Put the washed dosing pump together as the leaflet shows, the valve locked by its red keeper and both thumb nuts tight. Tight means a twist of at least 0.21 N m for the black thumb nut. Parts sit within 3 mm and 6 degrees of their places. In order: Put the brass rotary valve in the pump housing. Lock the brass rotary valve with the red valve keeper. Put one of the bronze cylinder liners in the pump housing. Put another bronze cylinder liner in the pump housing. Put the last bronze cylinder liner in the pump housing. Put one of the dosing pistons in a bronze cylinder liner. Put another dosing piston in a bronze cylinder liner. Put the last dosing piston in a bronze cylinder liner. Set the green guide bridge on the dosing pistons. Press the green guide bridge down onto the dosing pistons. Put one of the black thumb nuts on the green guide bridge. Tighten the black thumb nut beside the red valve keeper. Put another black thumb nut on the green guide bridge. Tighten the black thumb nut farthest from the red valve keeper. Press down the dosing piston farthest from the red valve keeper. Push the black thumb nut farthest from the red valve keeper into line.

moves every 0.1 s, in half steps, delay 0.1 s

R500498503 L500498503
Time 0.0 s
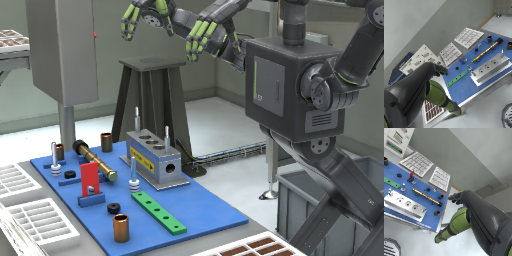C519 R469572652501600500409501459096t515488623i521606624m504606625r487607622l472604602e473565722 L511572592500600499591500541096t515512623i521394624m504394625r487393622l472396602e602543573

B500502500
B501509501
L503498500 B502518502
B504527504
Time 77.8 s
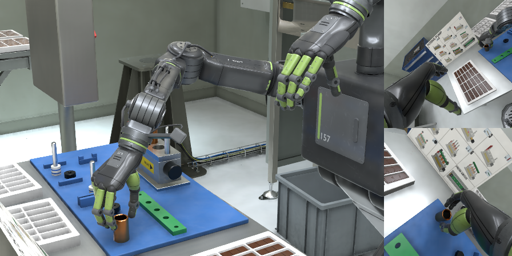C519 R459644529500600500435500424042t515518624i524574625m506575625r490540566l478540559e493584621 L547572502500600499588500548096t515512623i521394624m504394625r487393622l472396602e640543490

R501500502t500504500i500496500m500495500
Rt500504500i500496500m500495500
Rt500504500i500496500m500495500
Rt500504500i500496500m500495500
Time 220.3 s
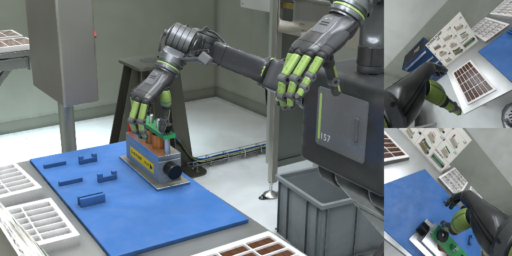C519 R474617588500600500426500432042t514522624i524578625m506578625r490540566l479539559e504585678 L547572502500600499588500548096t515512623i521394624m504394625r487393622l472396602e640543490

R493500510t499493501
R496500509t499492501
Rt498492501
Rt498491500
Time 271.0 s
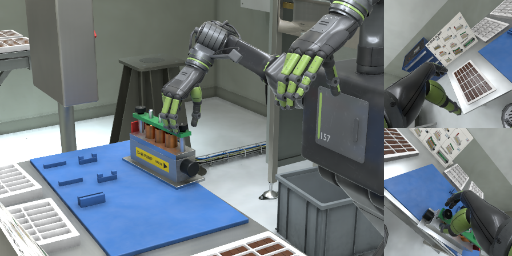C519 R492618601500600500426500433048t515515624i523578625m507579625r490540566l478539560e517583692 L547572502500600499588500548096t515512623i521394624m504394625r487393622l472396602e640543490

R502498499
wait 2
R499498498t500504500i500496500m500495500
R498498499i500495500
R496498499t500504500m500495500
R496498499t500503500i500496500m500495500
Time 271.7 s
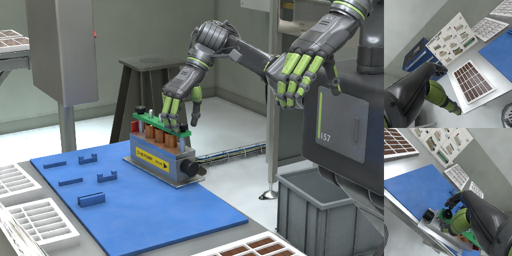C519 R492618601500600500426500433043t515518624i524575625m506575625r490540566l478539560e517582692 L547572502500600499588500548096t515512623i521394624m504394625r487393622l472396602e640543490

R498498499t500503500i500496500m500495500
R498496499498498499500t500503500i500496500m500495500
Rt500503500i500496500m500495500
R500498500500500500500t500503500i500496500m500495500
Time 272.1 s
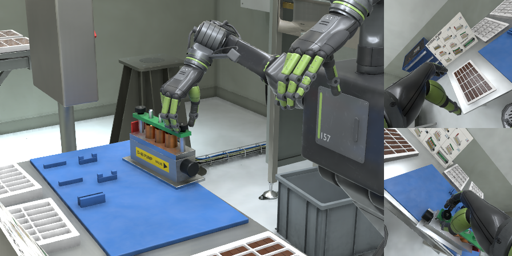C519 R491617600500600500426500432034t515521624i523570625m506570625r490540566l478539560e517583692 L547572502500600499588500548096t515512623i521394624m504394625r487393622l472396602e640543490

Rt500503500i500496500m500495500
Rt500499500i500496500m500495500
Ri500496500m499500500
Ri500496500m500501499
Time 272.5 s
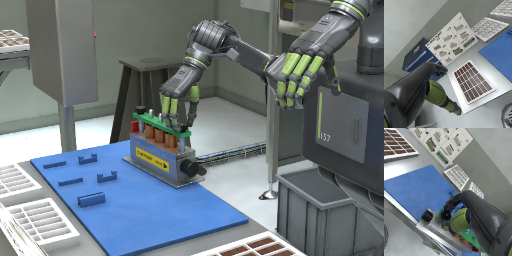C519 R491617600500600500426500432027t515523624i524565625m506565626r490540566l478539560e517583692 L547572502500600499588500548096t515512623i521394624m504394625r487393622l472396602e640543490

Ri500498500
Rt501514497i499494498m500492497r500500499l501500499
Rt502528492i498488496m499485495r500500497l501500497
Rt504536486i497482493m499481492
Rm499482492r500500497
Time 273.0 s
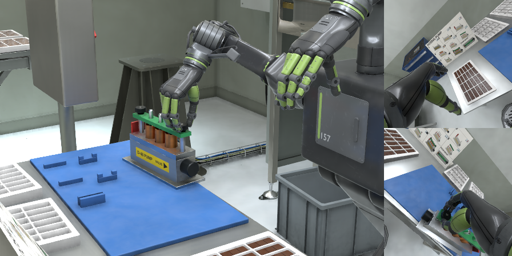C519 R491617600500600500426500432022t516526623i523563625m506564625r490540564l479539558e517583692 L547572502500600499588500548096t515512623i521394624m504394625r487393622l472396602e640543490

Rt503534486i498482493m499481492r500500497l501500497
Ri498482493
Rt501530488i498484494m500482492r500500497
R499498502500502500500t502533486i497484494m501481491r500500497l500500498
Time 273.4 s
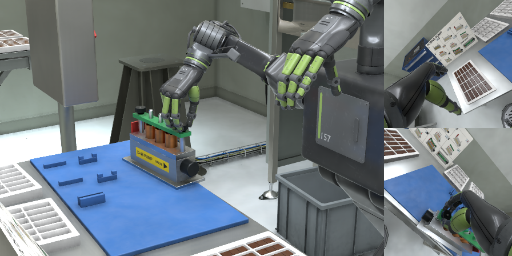C519 R491617600500600500427500432020t516528623i524561625m504563625r490540561l480539555e517583692 L547572502500600499588500548096t515512623i521394624m504394625r487393622l472396602e640543490

R499498502500512500500l500500498
R499498502500524500500r500501497l500500498
R499498502501528502500l500501498
R499498502501530502500
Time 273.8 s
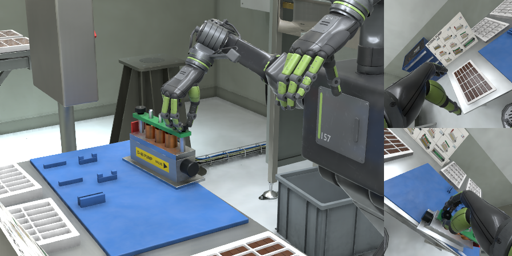C519 R491617600500600499420500441020t514527623i525561625m505564625r491540558l479539553e517581691 L547572502500600499588500548096t515512623i521394624m504394625r487393622l472396602e640543490

R497498505500530500500
R497498505500530500500t507533486m500479490r499501499l500501499
R498498507501530502500
R498498507501530502500e498472484
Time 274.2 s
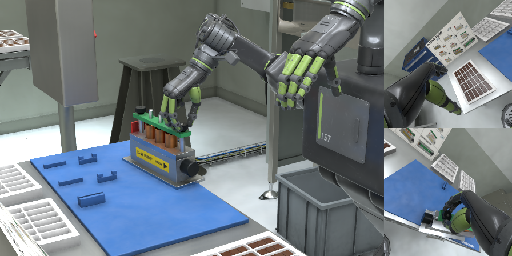C519 R491617600500600500409500458019t510528623i525559624m504564625r490541557l479541551e515577687 L547572502500600499588500548096t515512623i521394624m504394625r487393622l472396602e640543490

R496498507500530500500t511533486m501478489r500502499l500501500
R498498507500530500500
R498498507500530500500
R498498507500530500500t513533486
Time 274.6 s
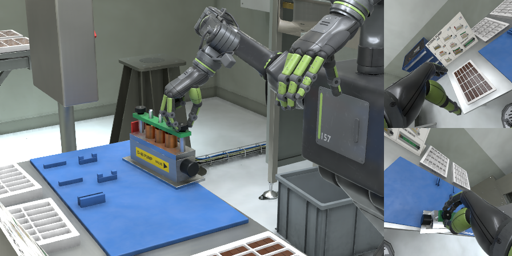C519 R491618600500600499403500478018t509528623i525560624m503563625r490543556l478542551e514572683 L547572502500600499588500548096t515512623i521394624m504394625r487393622l472396602e640543490

R498498507501530502500
R500496506501530502500
R500496506500524500500t516533486i495485494
R500498506500516500500
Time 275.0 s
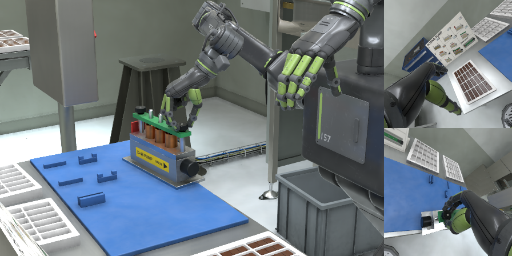C519 R491618600500600499400500497018t507529622i525559624m504564625r490543556l478542551e513567678 L547572502500600499588500548096t515512623i521394624m504394625r487393622l472396602e640543490

R500498506500514500500t519533486
R500496508502514499500e503484489
R500498508502514499500t521534486
R501498504500500500500
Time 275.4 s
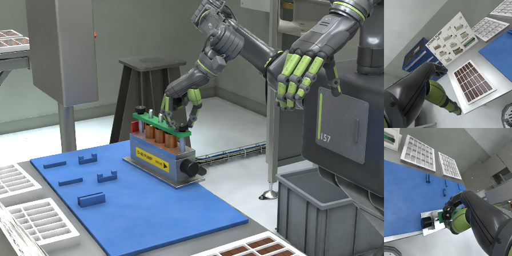C519 R491618600500600500400500504018t506528623i524559624m504564625r490543556l478542551e512565676 L547572502500600499588500548096t515512623i521394624m504394625r487393622l472396602e640543490

Rt522535485m501478489
hold
hold
Ri496483493
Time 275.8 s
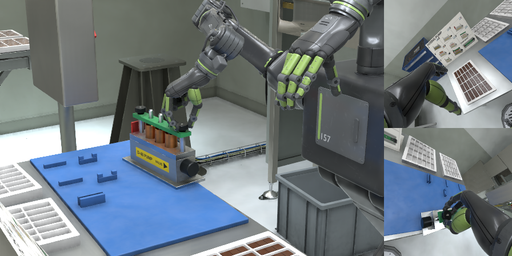C519 R491618600500600499400500502018t509528623i524560625m499561624r490543556l478542551e513565676 L547572502500600499588500548096t515512623i521394624m504394625r487393622l472396602e640543491

Rt516530488i497485494m506481490
Rt508513497i498494498m503492497
Rt500499500i500501500m499500500
Rt500497500i499503500m498502500
Rt500496500i500505500m498504500
Rt504487500i500515500m499515500r500498504l501498502
